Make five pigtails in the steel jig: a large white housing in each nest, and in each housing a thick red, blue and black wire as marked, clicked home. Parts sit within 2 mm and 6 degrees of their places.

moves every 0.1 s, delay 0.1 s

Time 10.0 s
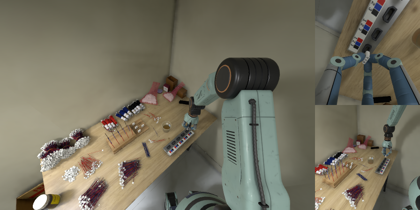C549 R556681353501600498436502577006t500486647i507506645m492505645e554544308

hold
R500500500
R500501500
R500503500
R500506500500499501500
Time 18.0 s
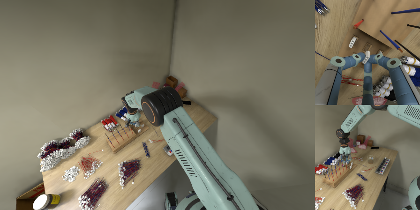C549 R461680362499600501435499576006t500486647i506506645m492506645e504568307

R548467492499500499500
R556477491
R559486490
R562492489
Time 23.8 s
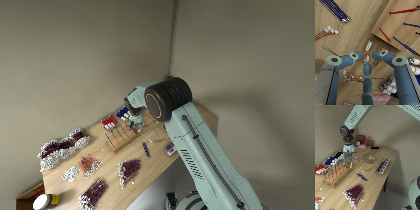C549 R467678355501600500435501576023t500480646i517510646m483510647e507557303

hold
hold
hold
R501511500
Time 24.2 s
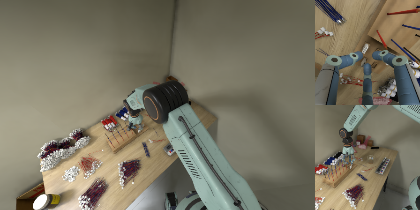C549 R465680355500600500435500576023t500480646i517510646m483510647e506560304

R501522500500500501500
R501524500
R500519500
R500511499
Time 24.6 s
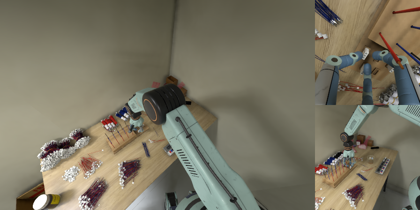C549 R466688355499600500435500576023t500480646i517510646m483510647e505564306

hold
hold
hold
Rt500504500i496498500m505497500
hold
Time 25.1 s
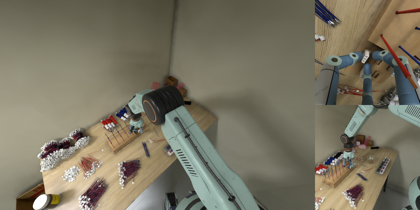C549 R466690354499600500435500576023t500480646i517510646m483510647e504566307

Rt500505500i496498500m505497500
Rt500504500i496497500m505497499
Rt500504500i496497500m505497499
Rt500499500i496497500m501499500
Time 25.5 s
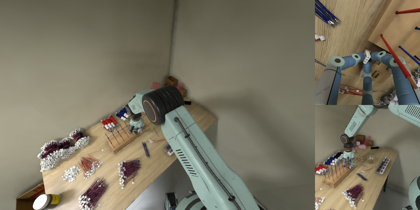C549 R466690354499600500435500576013t500485647i513508647m488507647e504566307

Rt500503498i497498498m504498498
Rt500507497i494497496m507495496
Ri496497497
Rt500507497
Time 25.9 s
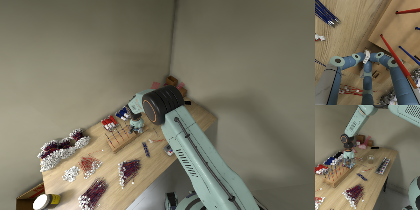C549 R466690354499600500435500576009t500486647i510506646m490506646e504566307

Ri496497498m505496497
hold
hold
R502484500
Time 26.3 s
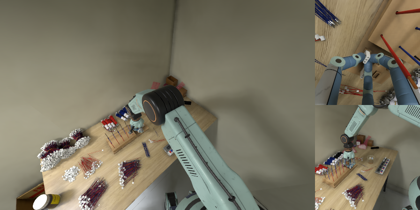C549 R466690354499600500435500576007t500486646i508507645m493506646e504566307

R506468499
R520462496
R536464492
R547473490
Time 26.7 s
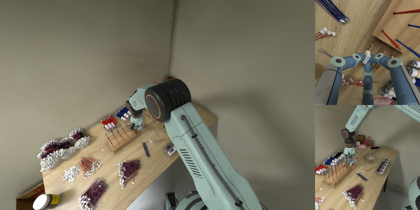C549 R470679354499600500435499576006t500486646i508507645m493506646e509556304

R554482488
R558491487499501499500
R559496487
R559499488
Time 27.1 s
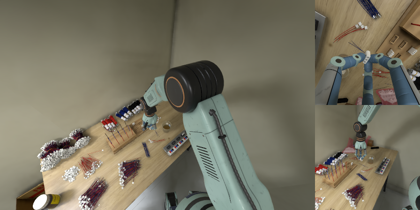C549 R492670349499600500436499577006t500486646i508507645m493506646e522542300

R557501488499500499500
R558505487
R556509487
R551515489
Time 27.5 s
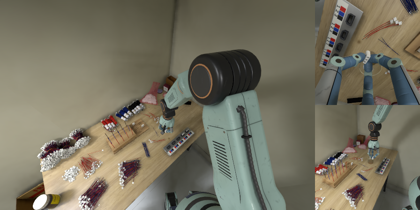C549 R518671343499600500436500577006t500486646i508507645m493506646e534535299

R543521491499500499500
R527525494
R513524497
R505515498
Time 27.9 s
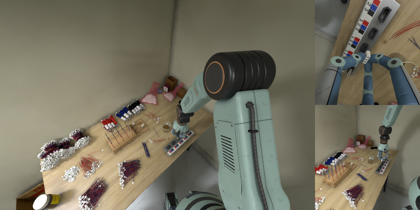C549 R536679339499600499436501577006t500486646i508507645m493506646e543538303

hold
R500500500
hold
hold
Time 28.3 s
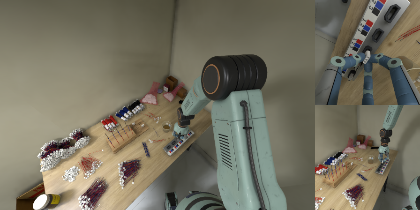C549 R538683338500600499436501577006t500486646i508507645m493506646e543541306

R500501500501500500500
R501503500502500501500
R501504500
R500505500
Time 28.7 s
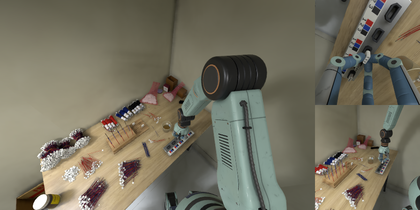C549 R538684338499600501436499577006t500486646i508507645m493506646e543541306

R500506500
R500506500
R500506500
R500505500
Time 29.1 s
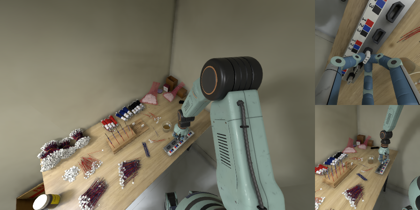C549 R538687338499600500436499577006t500486646i507507645m493506646e543543307

R500504500
hold
R500501500
hold
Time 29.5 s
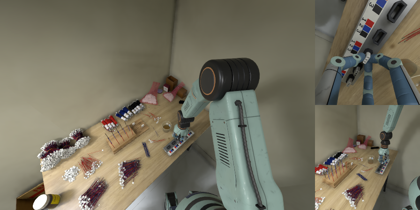C549 R538688338499600501436499577006t500486646i507506645m493506646e543544308

Ri498496498
hold
Rt500504498i499497499m503496498
Rt500501500i500499500m501499500
Rt500499500i501501500m499501500
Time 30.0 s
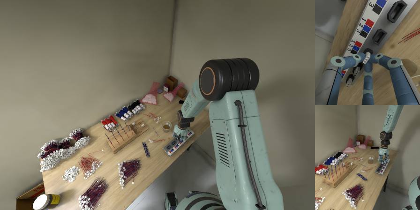C549 R538688338499600501436499577006t500486646i507506645m493506646e543544308

Rt500497500i503502500m497502500
Rt500495499i504503500m495503500
Rt500495500i507503501m492503501
Rt500497500i506502501m493502501
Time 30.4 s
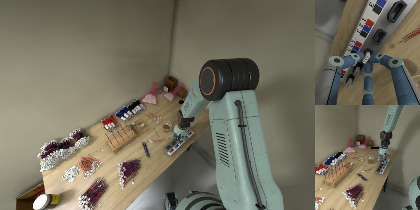C549 R538688338499600501436499577012t500483647i510508645m491508645e543544308

Ri505501501m494501501
R499497500
R497483501500503500500
R492469503500507500500
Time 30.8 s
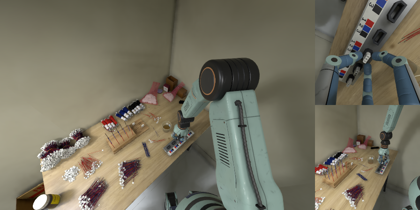C549 R538688338499600501436499577023t500480647i516510646m483510647e543544308

R476464509500513500500
R459468516499520500500i501500500
R448478520499524500500
R443488522500525500500
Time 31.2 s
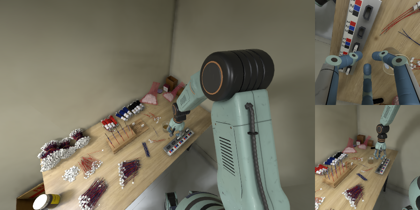C549 R527674343499600501452499588023t500480647i516510646m483510647e539536301

R442495523500527500500
R442499522500528500500
R441502522500527500500
R441505522500526500500
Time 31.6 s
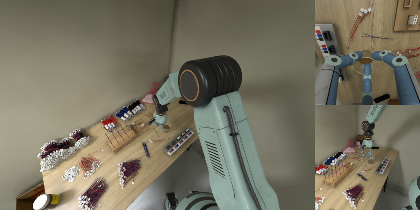C549 R502670352500600500491500600024t500480647i517510646m483510647e526541302

R444510522501524500500
R451514519501520501500
R466520513501515501500
R482522507501509501500
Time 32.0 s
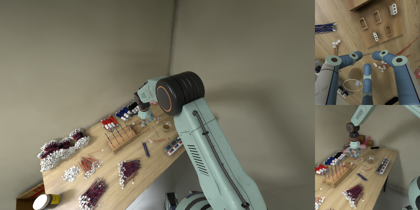C549 R476675362501600500529500596024t500480647i517510646m483510647e512558307

R493515503500504501500
hold
hold
hold
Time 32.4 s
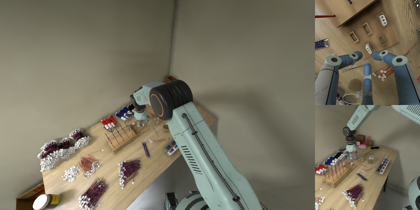C549 R473680363500600500534500594024t500480647i517510646m483510647e510562308

R501511499
R501522498501499500500
R500524499
R500519500
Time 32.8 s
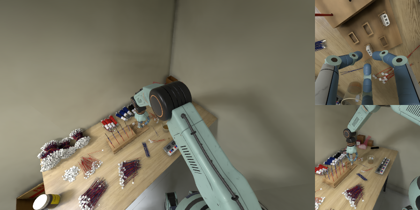C549 R473685363500600500534500594024t500480647i517510646m483510647e510565309

R500511500
hold
hold
Rt500505500i497498500m504498500
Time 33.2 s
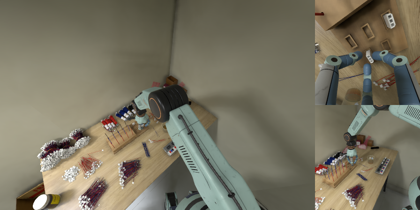C549 R473690363500600501534499594024t500480647i517510646m483510647e509568310

hold
Rt500505500i497498500m504498500
Rt500505500i496498500m505497500
Rt500505500
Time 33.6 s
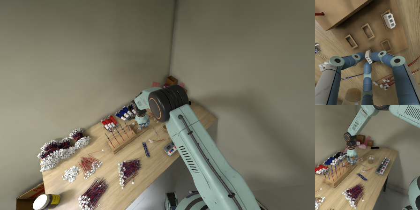C549 R473690363500600501534499594015t500485647i514508646m487508647e509568310

Rt500505500i496498500m505497500
Rt500501499i499499499m502499499
Rt500503498i494496497m506497497
Rt500504497i492495495m507497495
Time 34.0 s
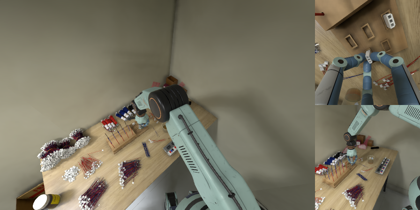C549 R473690363500600501534499594010t500488647i514508647m490506647e509568310

Rm506498497
hold
Ri493496497m504500499
hold
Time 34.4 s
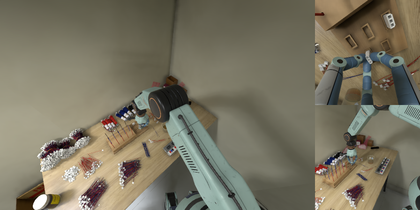C549 R473690363500600501534499594007t500490645i513507646m492504645e509568310

R501498499500499500500
R503487498500492500500m504501498
R507475496500483500500i492495496
R514475492500473500500t500501500m503502499
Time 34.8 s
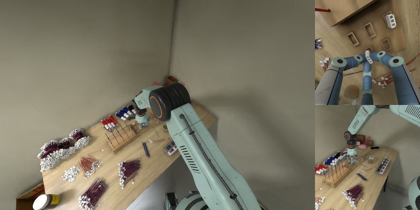C549 R474686362500600501525499597007t500490645i513507647m492504645e509566309

R521482488499466500500
R523489487499464500500t500502499m504501499
R524492487499464499500
R524495487499463499500m504502499
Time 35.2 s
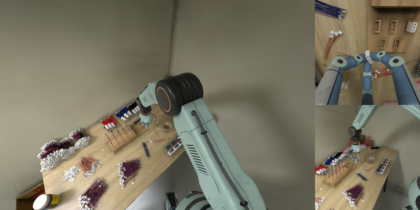C549 R483679357500600501475499597007t500490645i513507647m492504645e515555306

R522497487499464500500
R522498488499464500500t500503499i493496497m504498498
R522498488500463500500
R521499487500463500500
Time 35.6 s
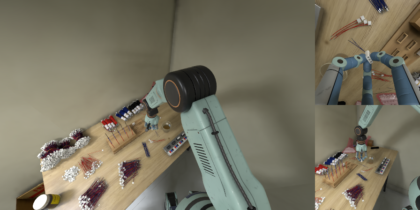C549 R493677352500600500428500569006t500490645i513508647m492504645e520548304

R521499488499463499500
R521500488499464499500
R521500488499464500500
R521500488499463500500
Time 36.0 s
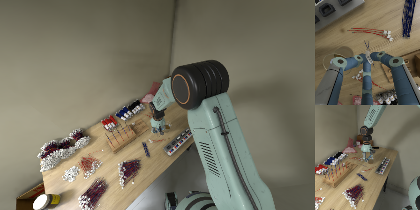C549 R502677346500600500402500521006t500490645i513508647m492503645e524544303

R521500488500463500500
R522501488500463500500
R522501487499464500500
R523501487499464499500i493495496m505500498
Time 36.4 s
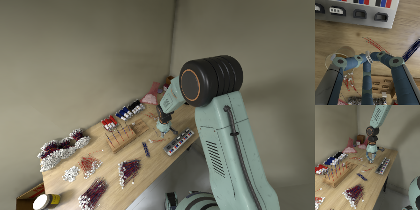C549 R512678341500600500406500465006t500490645i513508647m492503645e529540302

R524502487499463499500
R525504486499463500500
R525506486499464500500
R522510488500469500500
